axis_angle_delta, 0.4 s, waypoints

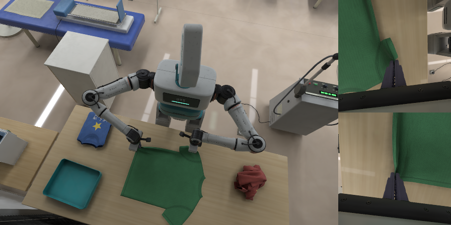R 349 -222 815, -7 1 -100, 100 -4 -7, 3. L 293 128 841, -3 0 -100, -100 3 3, 3. Base. Camera 700 32 2100, -45 -8 -89, -21 98 2

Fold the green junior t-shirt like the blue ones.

right position: 1.4 -0.1 1.8; rotation: 0.02 1.00 -0.01 4.3; gripper: 0.2
left position: 3.3 -0.2 4.1; rotation: -0.09 -0.97 -0.21 1.9; gripper: 0.1
base: 0.0 0.0 0.0
